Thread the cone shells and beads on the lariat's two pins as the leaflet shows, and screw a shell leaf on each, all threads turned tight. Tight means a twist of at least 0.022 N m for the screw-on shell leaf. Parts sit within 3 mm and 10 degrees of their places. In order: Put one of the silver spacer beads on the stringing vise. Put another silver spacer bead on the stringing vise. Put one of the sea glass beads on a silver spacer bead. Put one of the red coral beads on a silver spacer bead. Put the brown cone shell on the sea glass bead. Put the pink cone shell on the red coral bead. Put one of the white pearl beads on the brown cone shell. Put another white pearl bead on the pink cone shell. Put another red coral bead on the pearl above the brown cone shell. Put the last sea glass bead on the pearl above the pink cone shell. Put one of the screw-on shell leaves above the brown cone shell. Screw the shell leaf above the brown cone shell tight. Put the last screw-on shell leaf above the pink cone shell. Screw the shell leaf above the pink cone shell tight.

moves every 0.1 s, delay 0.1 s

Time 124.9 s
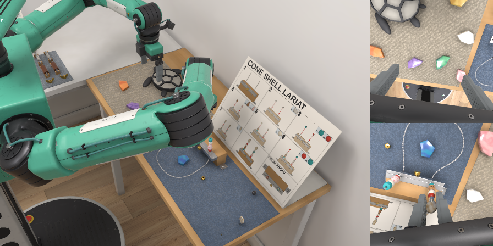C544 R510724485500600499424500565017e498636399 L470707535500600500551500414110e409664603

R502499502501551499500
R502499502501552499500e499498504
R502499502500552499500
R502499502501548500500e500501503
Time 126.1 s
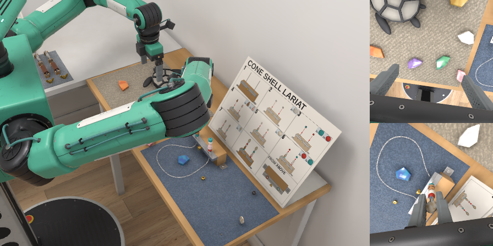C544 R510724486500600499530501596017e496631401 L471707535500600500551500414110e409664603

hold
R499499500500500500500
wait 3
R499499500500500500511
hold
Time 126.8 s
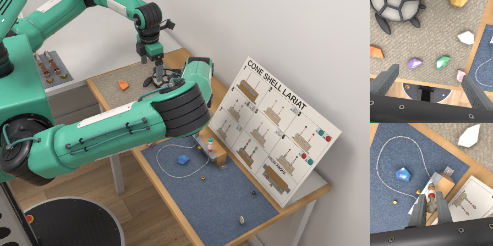C544 R510724486500600499530501595017e496631401 L471707535500600500551500414110e409664603

hold
hold
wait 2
R500499499500499499500
R501499499500486499500
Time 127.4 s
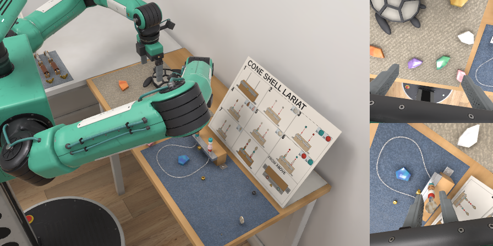C544 R510724486500600499530501596028e496631401 L471707535500600500551500414110e409664603

R500499499500465500500
R500500499500453501500
R499500499500449500500
R499499499500449500500e505512497
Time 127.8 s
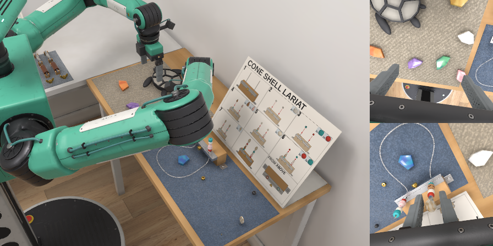C544 R510724486500600500476500597028e498635399 L471707535500600500551500414110e409664603

R499499500500449500500
R499499500500449500500
R499499499500449500500e504511499
R499500499499450500500
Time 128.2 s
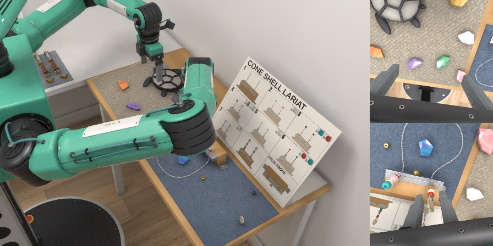C544 R510724486500600500414500551028e500640397 L471707535500600500551500414110e409664603

R499499500499450500500
R499499500500449500500
R499499499500449500500e503509499
R499499499500449500500
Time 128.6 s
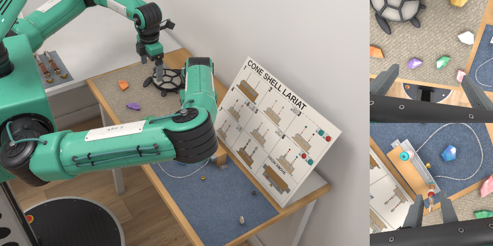C544 R510724486500600500403500475028e501645396 L471707535500600500551500414110e409664603

R499500500500449500500
R499500500499449500500e503510501
R499499499499449500500
R499499500500450501500e502507501
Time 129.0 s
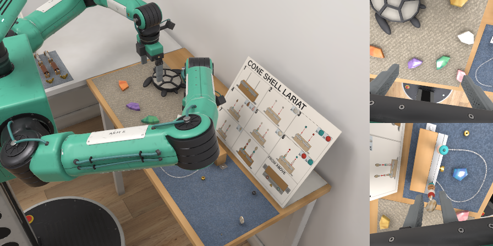C544 R510724486500600500449500414028e502648395 L471707535500600500551500414110e409664603

R499499500500449501500
R499499500499449500500
R499500499499449500500
R499499499500449500500e501505500
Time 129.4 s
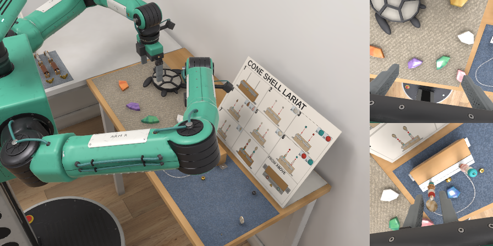C544 R510724486500600499525499403028e503652394 L471707535500600500551500414110e409664603

R499499499500450500500
R499499500500449500500
R499500500500449500500
R500499500500463500500e501503502
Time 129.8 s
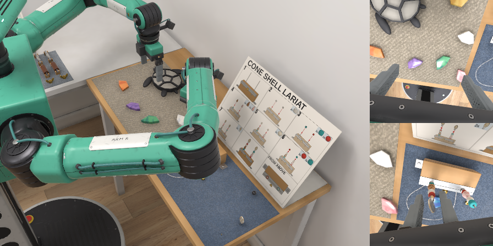C544 R510724486500600500586500449028e503654394 L471707535500600500551500414110e409664603

R499499499499484500500
hold
hold
R499499500500500500472
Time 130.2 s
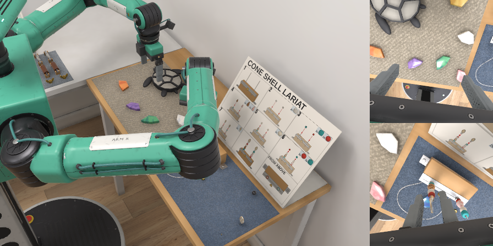C544 R510724486500600499596500471028e504655394 L471707535500600500551500414110e409664603

hold
hold
hold
hold
R499500499501514500500
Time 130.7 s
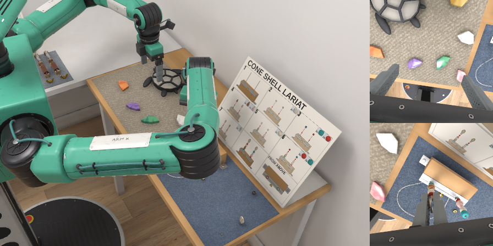C544 R510724486500600499596500471007e504655394 L471707535500600500551500414110e409664603

R499500499501535499500
R499500499500547499500
R499500500500551500500e499494504
R499500500500551500500
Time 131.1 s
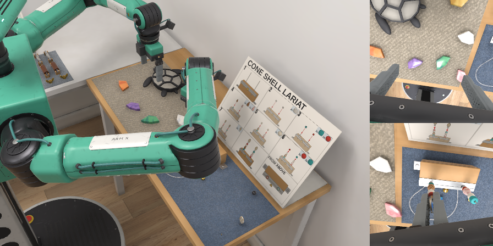C544 R510724486500600500567500426007e503654394 L471707535500600500551500414110e409664603

R499500500500551500500
R499500500501551500500e499495502
R499499500501550499500
R499499500500551499500
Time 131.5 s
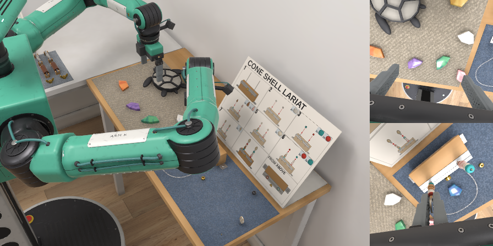C544 R510724485500600500494500400007e503651394 L471707535500600500551500414110e409664603

R499500500501551500500e498492503
R499499500501551500500
R499499500500550499500
R499499500500550499500
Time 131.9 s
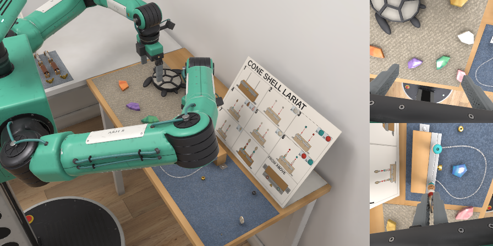C544 R510724485500600499425499434007e502647395 L471707535500600500551500414110e409664603

R499499500501551500500e498493503
R499499500501551500500
R499499500500551499500
R499499500500550499500e497490505
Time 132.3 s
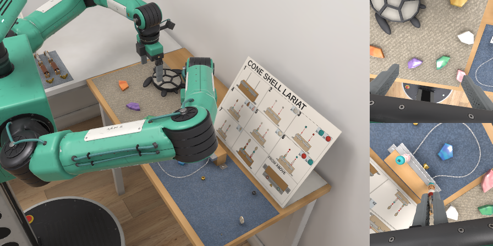C544 R510724485500600499400500506007e501644396 L471707535500600500551500414110e409664603

R499499500501550499500
R499499500501551499500
R499499500500551500500e497490506
R499499500500551500500
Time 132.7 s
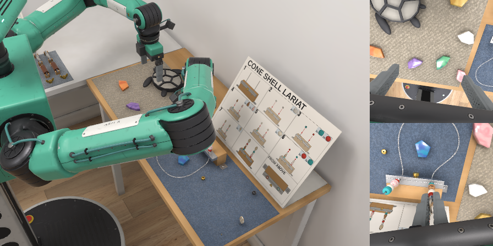C544 R510724485500600500433500575007e499640397 L471707535500600500551500414110e409664603

R499499500500551499500
R500499500500551499500e495489507
R500499500501550500500
R500499500501537499500
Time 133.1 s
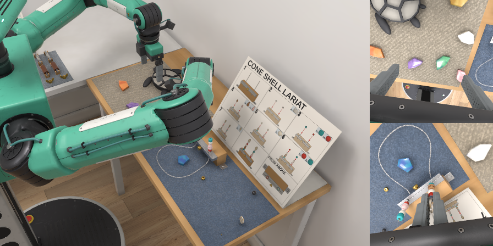C544 R510724485500600500506500600007e497634400 L471707535500600500551500414110e409664603

R500499500500516499500
hold
hold
R500499500500500500521
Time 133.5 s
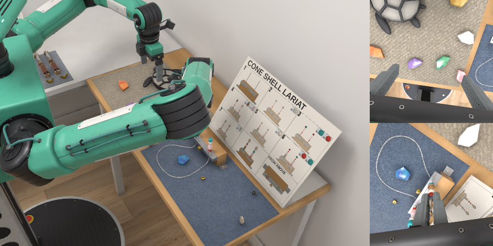C544 R510724486500600500529500596007e496632401 L471707535500600500551500414110e409664603

hold
hold
hold
R498499499500494499500
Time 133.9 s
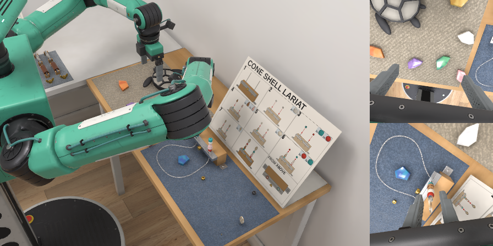C544 R510724486500600500530500595028e496632401 L471707535500600500551500414110e409664603

R498499499500475500500
R499500499500458500500e505511497
R500500499500451500500
R499499499499449500500
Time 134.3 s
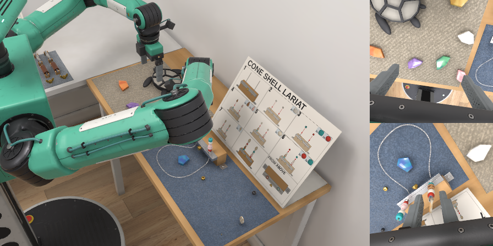C544 R510724486500600500485500599028e497634400 L471707535500600500551500414110e409664603

R499499500500449500500
R499499500500449500500e505512498
R499499499500449500500
R499499499500449500500
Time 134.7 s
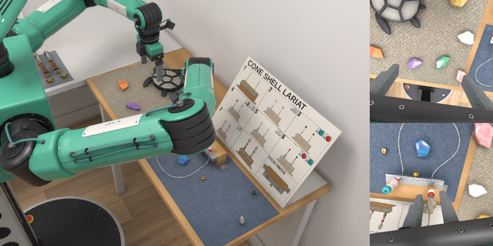C544 R510724486500600500419500559028e499640397 L471707535500600500551500414110e409664603

R499500500499449500500e503509500
R499500500499449500500
R499499500500449500500
R499499499500449501500
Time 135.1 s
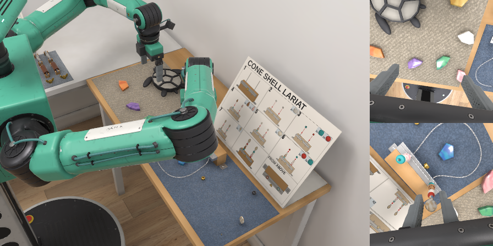C544 R510724486500600500401500485028e501644396 L471707535500600500551500414110e409664603

R499499499499450500500e503509500
R499499500500450500500
R499499500500449500500e502507500
R499500499499449500500
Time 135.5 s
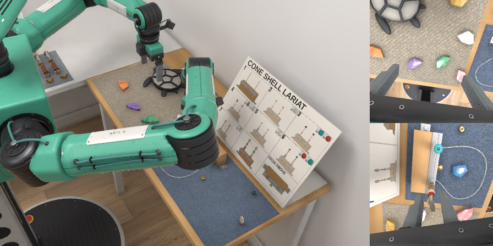C544 R510724486500600500441500420028e502648395 L471707535500600500551500414110e409664603

R499499500499449500500
R499499500500450500500e502508501
R499499499500449501500
R499499499499449500500
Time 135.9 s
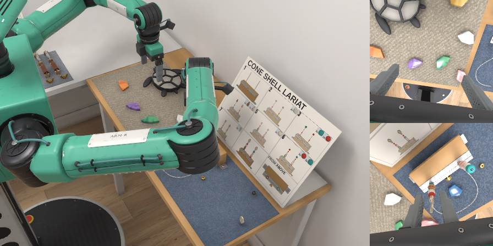C544 R510724486500600500515500401028e503651394 L471707535500600500551500414110e409664603

R500499500500450500500e502507503
R499500500500449500500
R499499499500449500500
R499499499499454500500e501504501
